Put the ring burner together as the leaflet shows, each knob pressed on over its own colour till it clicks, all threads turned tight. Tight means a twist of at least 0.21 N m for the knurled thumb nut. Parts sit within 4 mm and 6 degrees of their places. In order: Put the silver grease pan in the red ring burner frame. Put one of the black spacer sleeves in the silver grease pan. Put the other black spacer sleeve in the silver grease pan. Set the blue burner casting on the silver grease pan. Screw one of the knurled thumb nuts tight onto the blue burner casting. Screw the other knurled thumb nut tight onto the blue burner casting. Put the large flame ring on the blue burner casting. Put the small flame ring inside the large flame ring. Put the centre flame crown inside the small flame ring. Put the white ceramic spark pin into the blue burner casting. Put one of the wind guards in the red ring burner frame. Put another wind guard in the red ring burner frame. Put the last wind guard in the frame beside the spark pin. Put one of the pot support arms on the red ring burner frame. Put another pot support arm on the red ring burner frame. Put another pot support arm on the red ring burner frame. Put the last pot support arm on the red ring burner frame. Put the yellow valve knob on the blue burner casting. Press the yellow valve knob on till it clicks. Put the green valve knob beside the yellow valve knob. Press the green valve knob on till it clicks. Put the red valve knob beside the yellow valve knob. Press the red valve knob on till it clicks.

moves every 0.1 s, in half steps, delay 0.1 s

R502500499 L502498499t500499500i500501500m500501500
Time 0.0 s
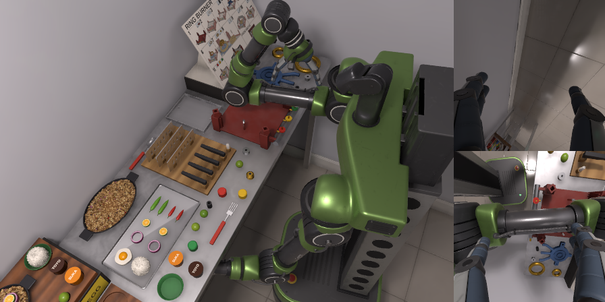C554 R544721477500600500404500529126t500425646i512574647m488574647e495744492 L422873349452588497584545471126t500575645i512426647m488426647e520825357

L515508505t500491500i500509500m500509500
L536524509500502496500t500488500i500512500m500512500
L569546519501504493500t500489500i500511500m500511500
L599564526503506490500t500489500i500511500m500511500
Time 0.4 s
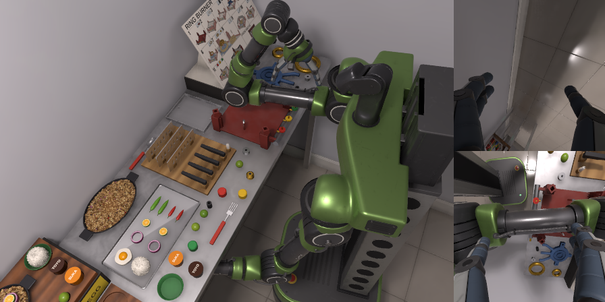C554 R544721476500600500404500529126t500425646i512574647m488574647e495744492 L425875350453588497585544470113t500566646i512436647m488436647e521826357

L623574532503508490500t500489500i500511500m500511500
L637574533502508488500t500489500i500511500m500511500
L645568531502508488500t500489500i500511500m500511500
L651560531503508490500t500489500i500511500m500511500
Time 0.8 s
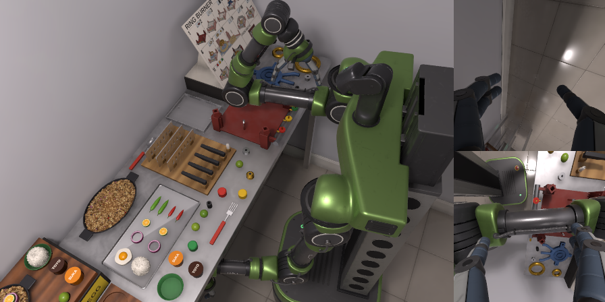C554 R544721476500600500404500529126t500425646i512574647m488574647e495744492 L447888356459591500586539467085t500552646i512450647m488450647e541830357

L657550529504508490500t500489500i500511500m500511500
L660540527505508491500t500489500i500512500m500512500
L661528524503508492500t500489500i500512500m500512500
L665516523504510494500t500488500i500512500m500512500
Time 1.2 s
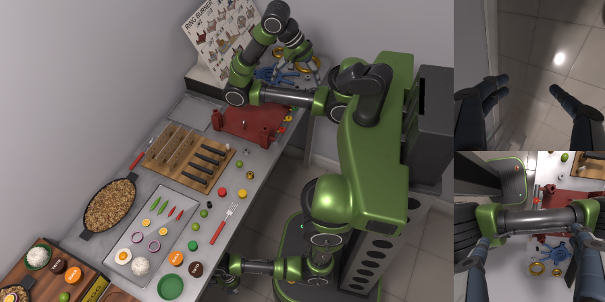C554 R544721477500600500404500529126t500425646i512574647m488574647e495744492 L469895360463593503586536464062t500540646i512461647m488461647e557831356

L666500520504510494500t500488500i500512500m500512500
L667486516507508495500t500487500i500512500m500512500
L662470511507508497500t500493498i500506499m500506499
L657454509508508499500t500479492i500516495m500516495
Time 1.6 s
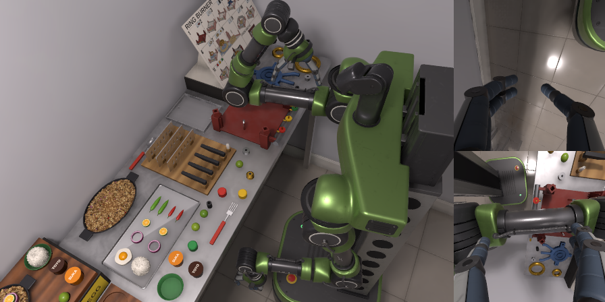C554 R544721477500600500404500529126t500425646i512574647m488574647e495745492 L495895363466594507586534461034t500526646i512475647m488475647e580827352

L632450506506508500500t500493498i500505499m500505499
L597456504t500483494i500513496m500513496
L557470502t500508504i500495502m500495502
L528484499i500495502m500495502
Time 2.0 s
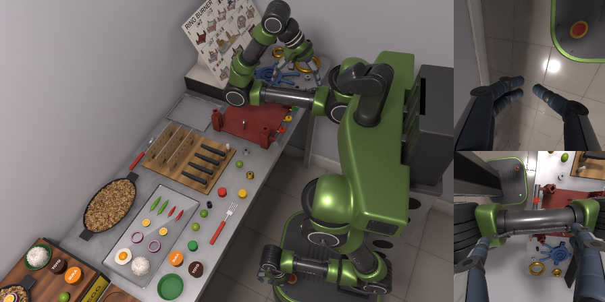C554 R544721477500600500404500529126t500425646i512574647m488574647e495745492 L515888365466593511584535459009t500511641i512485644m488485644e600818345

hold
hold
hold
hold
hold
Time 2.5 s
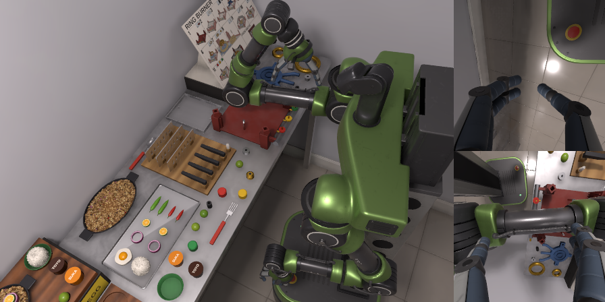C554 R544721477500600500404500529126t500425646i512574647m488574647e495745492 L517886365467594512584535459026t500522645i512479646m488479646e603816344

R502494499 L500496500
R502488499e501488502 L500488500e501488502
R502478499e501480502 L500478500e501478502
R504468500e501470502 L502468499e501468502
R504460500e501462502 L502462499e501460502
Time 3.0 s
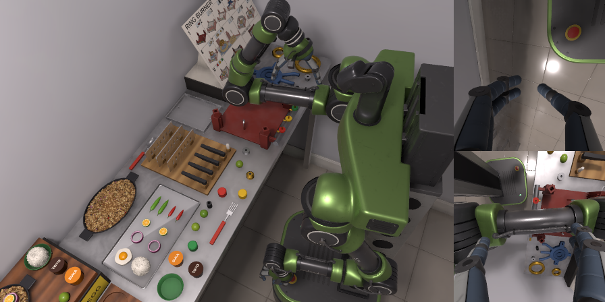C554 R544719477500600500404500529126t500425646i512574647m488574647e495743492 L517884365467594512584535459026t500522645i512479646m488479646e603814344

R502452499e500452500 L502452499e500452500
R502442499e500444500 L502442499e500446500
R502434499e500436500 L500434500e502442499
R502432499e500432500 L500432500e502440499
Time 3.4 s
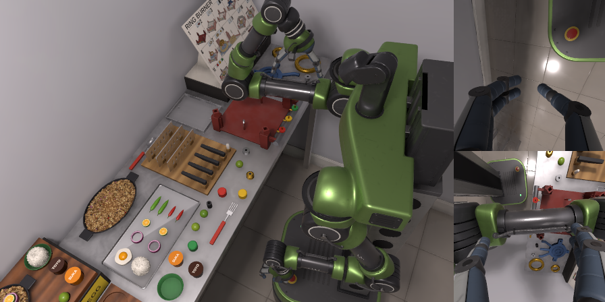C554 R544710477500600500404500529126t500425646i512574647m488574647e495733492 L517875365467594512584535459026t500522645i512479646m488479646e603805344

R502432499e500434500 L500434500e500440500
R502436499e500436500 L502436499e502440499
R502438499e500440500 L502438499e501442502
R504440498e500442500 L502440499e501442502
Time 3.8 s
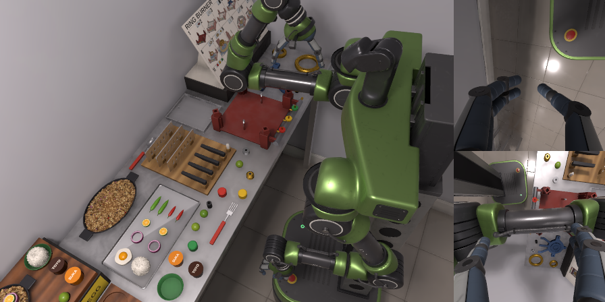C554 R544699477500600500404500529126t500425646i512574647m488574647e495723492 L517865365467594512584535459026t500522645i512479646m488479646e603795344

R504440498e500442500 L500440500e500442500
R504444498e500444500 L501442502e500442500
R502442499e500444500 L501442502e500442500
R502444499e500446500 L502444499e501442502
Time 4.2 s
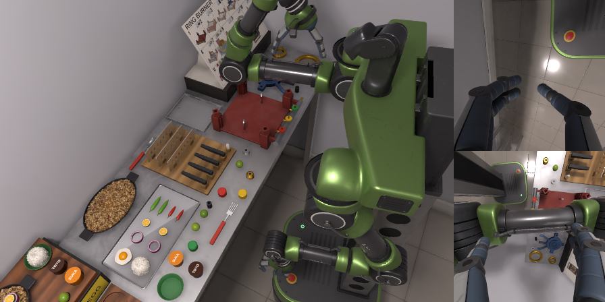C554 R544691477500600500404500529126t500425646i512574647m488574647e495716492 L517856365467594512584535459026t500522645i512479646m488479646e603788344

R502440499e500442500 L502442499e501442502
R502442499e500444500 L502442499e501442502
R502440499e500442500 L502440499e501442502
R502442499e500444500 L500442500e501442502
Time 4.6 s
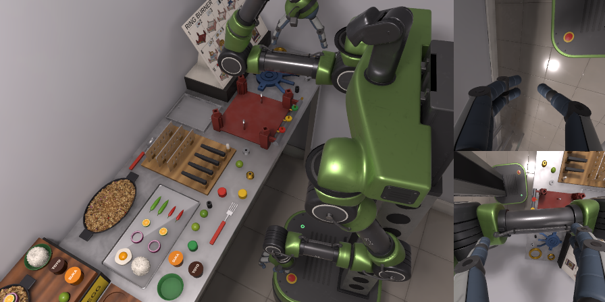C554 R544681477500600500404500529126t500425646i512574647m488574647e495704492 L517846365467594512584535459026t500522645i512479646m488479646e603777343

R502440499e500442500 L500440500e501442502
R504442498e500442500 L500442500e500442500
R504440498e500440500 L502440499e500442500
R504442498e500442500 L502442499e501442502
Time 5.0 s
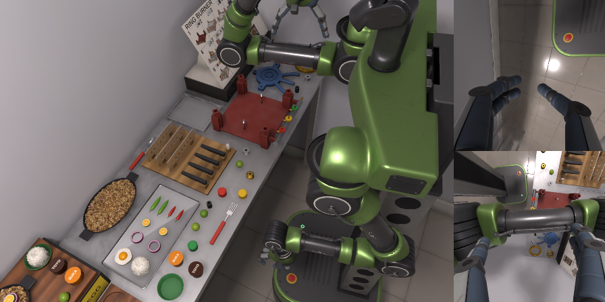C554 R544672477500600500404500529126t500425646i512574647m488574647e495695492 L517837365467594512584535459026t500522645i512479646m488479646e603768344

R502440499e500442500 L502440499e501442502
R502444499e500444500 L502444499e501442502
R502442499e500444500 L502442499e500442500
R502442499e500444500 L502442499e500442500
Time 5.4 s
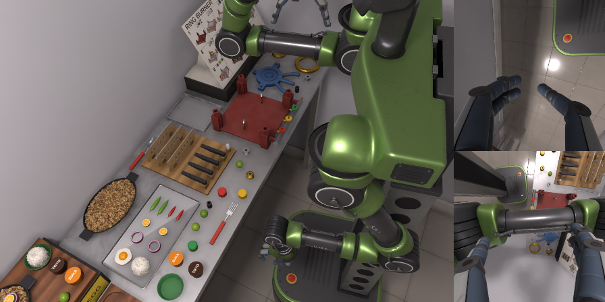C554 R544663477500600500404500529126t500425646i512574647m488574647e495686492 L517828365467594512584535459026t500522645i512479646m488479646e603758344

R502442499e500442500 L500442500e500442500
R504440498e500442500 L500440500e500442500
R504442498e500444500 L500442500e500442500
R504442498e500442500 L502442499e501442502
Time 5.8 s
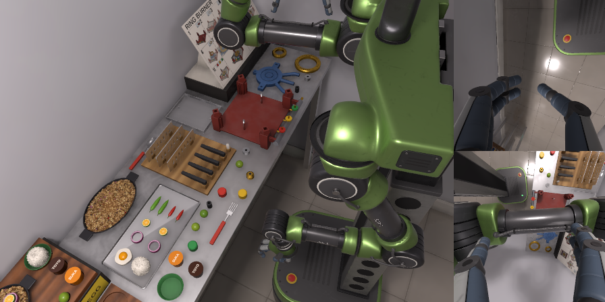C554 R544654477500600500404500529126t500425646i512574647m488574647e495679492 L517820365467594512584535459026t500522645i512479646m488479646e603752344

R502440499e500442500 L502440499e501442502
R502440499e500442500 L502440499e501442502
R502440499e500442500 L502440499e500442500
R504442498e500442500 L503442501e500442500
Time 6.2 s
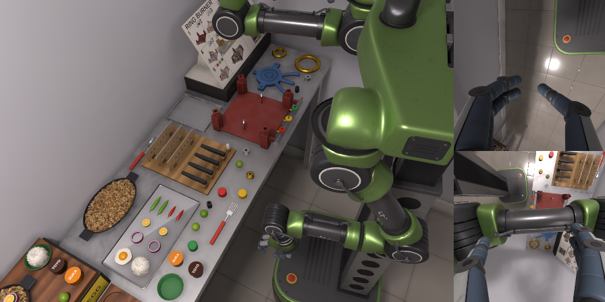C554 R544644477500600500404500529126t500425646i512574647m488574647e495667492 L517809365467594512584535459026t500522645i512479646m488479646e603740344

R504446498e500446500 L503446501e500442500
R504452498e500452500 L502452499e498442501
R502460499e500462500 L502460499e499450503
R502468499e500470500 L500470500e499462503
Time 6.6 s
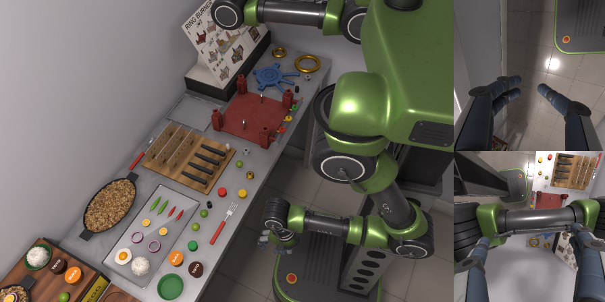C554 R544636477500600500404500529126t500425646i512574647m488574647e495660492 L517801365467594512584535459026t500522645i512479646m488479646e603731344

R502480499 L502480499
hold
hold
hold
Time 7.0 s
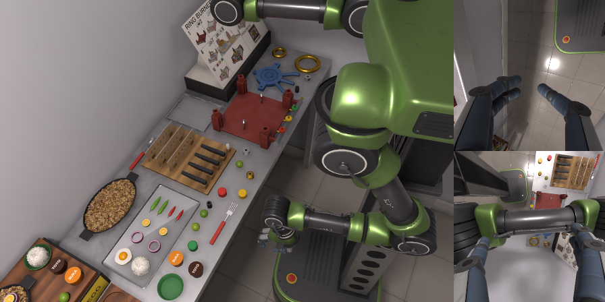C554 R544634477500600500404500529126t500425646i512574647m488574647e495658492 L517799365467594512584535459026t500522645i512479646m488479646e603728344

hold
R487480505494500481500t500502500i500498500m500498500
R468464511486500460500t500511500i500489500m500489500
R443448519476500432500t500512500i500488500m500488500 L500498500
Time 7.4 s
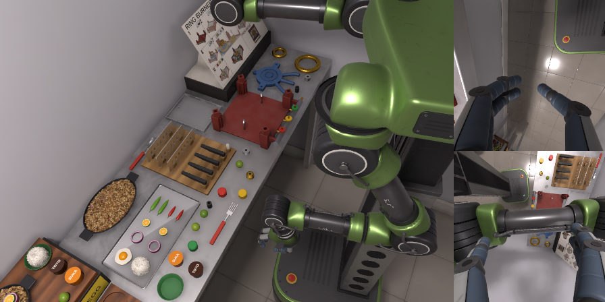C554 R542632477508600497405509529125t500428646i512570647m488570647e496659492 L517799365467594512584535459026t500522645i512479646m488479646e603728343

R424444527470500411500t500511499i500489499m500489499
R415448531466500397500t500510499i500491499m500491499
R412458532464500392500t500511501i500492501m500492501
R413466529463500390500t500503500i500498500m500498500
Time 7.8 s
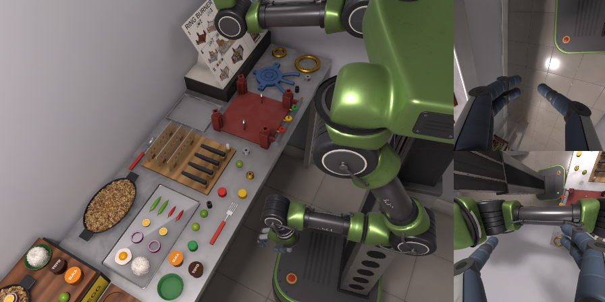C554 R530623481557580481423560523097t500443645i512557647m488557647e498674491 L517799365467594512584535459026t500522645i512479646m488479646e603728344

R414474529463500390500t500510501i500492501m500492501
R414480529463500390500t500523499i500482500m500482500
R414484529463500390500t500505500i500497500m500497500
R411488530463500388500t500492499i500505499m500505499
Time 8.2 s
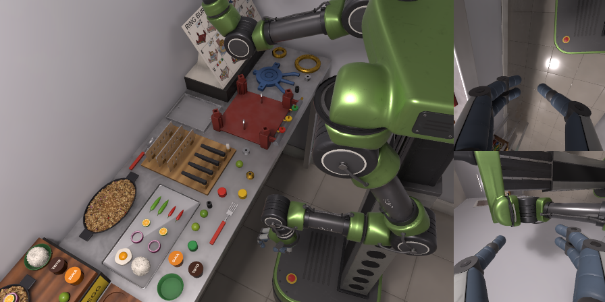C554 R517618485591528470473596506068t500459646i512545647m488545647e505692489 L517799365467594512584535459026t500522645i512479646m488479646e603728343

R409490531463500388500
R409496531463500388500
R409500531463498388500
R409506531463498388500
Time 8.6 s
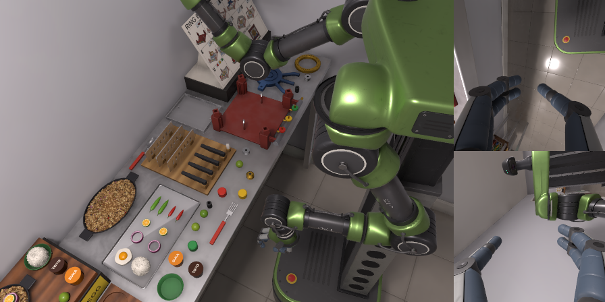C554 R503615490589464471533593487092t500445645i512554646m488554646e518712485 L517799365467594512584535459026t500522645i512479646m488479646e603728343

R408514529464498387500
R412524528464500387500
R417532523464500385500
R426544520464502385500
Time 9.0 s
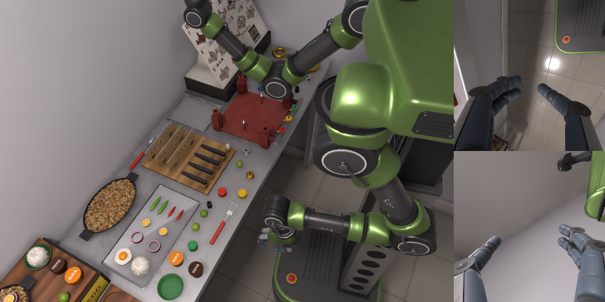C554 R487617495550415484580553472093t500444645i512554646m488554646e536729479 L517799365467594512584535459026t500522645i512479646m488479646e603728344

R434554514465504384500
R443570508468504386500
R448586506470506385500
R450608503472508384500
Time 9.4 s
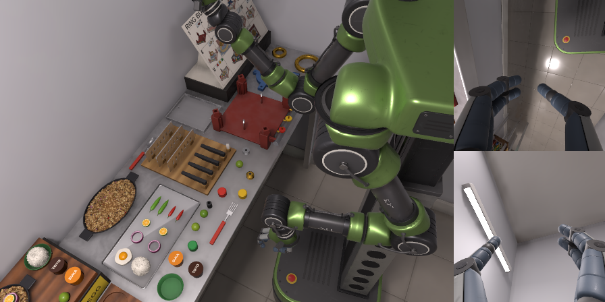C554 R475626498490400500594491466093t500444645i512554646m488554646e557739472 L517799365467594512584535459026t500522645i512479646m488479646e603728344

R448626504476510384500
R443644508483512390500
R439654510488510397500
R435658511495510405500
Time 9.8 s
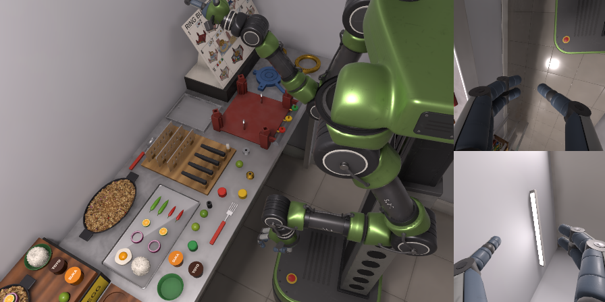C554 R466645499441420511573441465093t500444645i512554646m488554646e567742468 L517799365467594512584535459026t500522645i512479646m488479646e603728344

R433660515498508410500
R433660515502506415500
R433660515504504420500
R434660514507500422500
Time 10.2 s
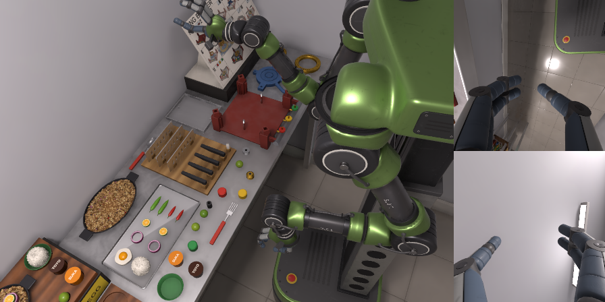C554 R453674501409461515531413462093t500444645i512554646m488554646e567742468 L517799365467594512584535459026t500522645i512479646m488479646e603728344

R437662515509498423500
R441662514509494423500
R447664513512492424500
R453666511511490422500
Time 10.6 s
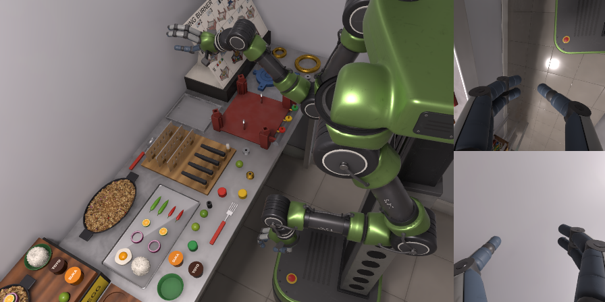C554 R444698503401496512498409458093t500444645i512554646m488554646e562741469 L517799365467594512584535459026t500522645i512479646m488479646e603728344

R458668509514486419500
R466668507515482416500
R476668505516476411500
R488668503516470407500
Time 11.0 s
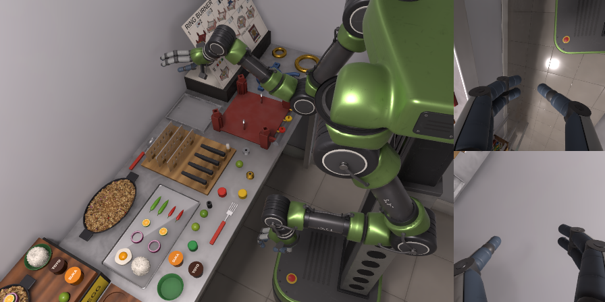C554 R437726505408538506464422449093t500444645i512554646m488554646e553738472 L517799365467594512584535459026t500522645i512479646m488479646e603728344

R501666502514464401500
R513656501515458399500
R526640500514452397500
R536618504514446397500
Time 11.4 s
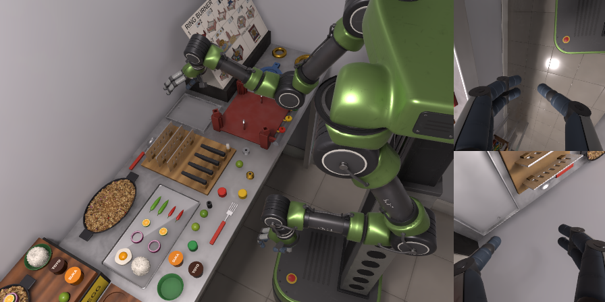C554 R438757505446584495441457431093t500444645i512554646m488554646e537730475 L517799365467594512584535459026t500522645i512479646m488479646e603728343

R541604509515444401500
R530606520518452417500
R518614527522464439500
R511600521518478465500
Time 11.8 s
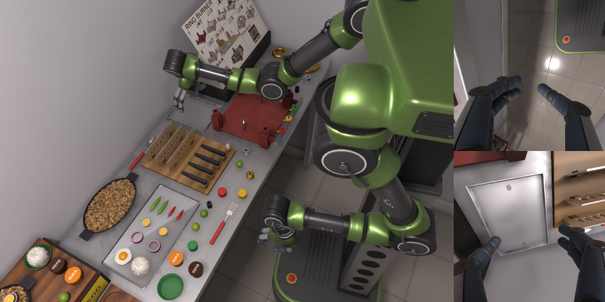C554 R443775508492600495450492414093t500444645i512554646m488554646e523720476 L517799365467594512584535459026t500522645i512479646m488479646e603728343

R509576511
R508544503
R504522500502500499500
hold
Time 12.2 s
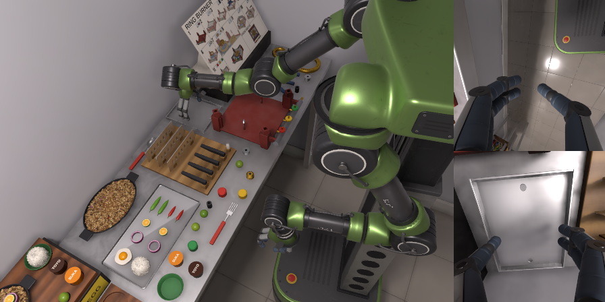C554 R445784509500600500454500411093t500444645i512554646m488554646e521717476 L517799365467594512584535459026t500522645i512479646m488479646e603728343

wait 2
R502498499
R503500501t500497500i500504500m500504500
R505506502t500488500i500512500m500512500
R506516504500502500500t500486500i500514500m500514500
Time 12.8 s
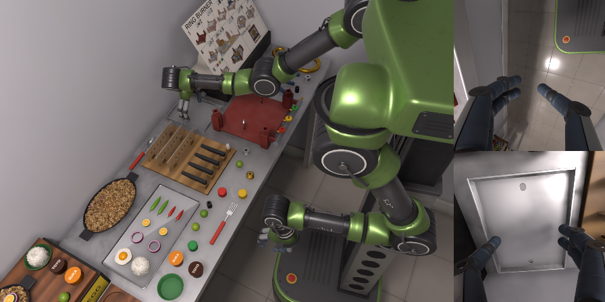C554 R445785509500600500453500412096t500443645i512556646m488556646e520717476 L517799365467594512584535459026t500522645i512479646m488479646e603728344

R506524504
R503528503
R503524501
hold
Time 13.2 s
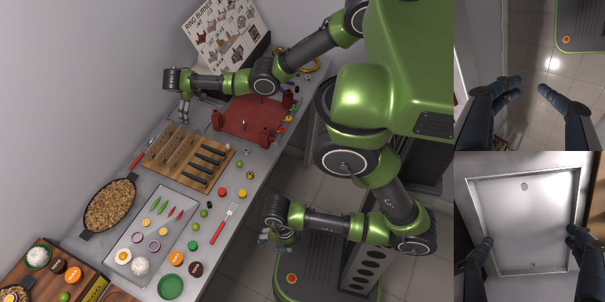C554 R445787510500600501453500412118t500431646i512566647m488566647e520716476 L517799365467594512584535459026t500522645i512479646m488479646e603728344

R506522500i500504499m500504499
Ri500505499m500505499
Rt500498500
Ri500506499m500506499
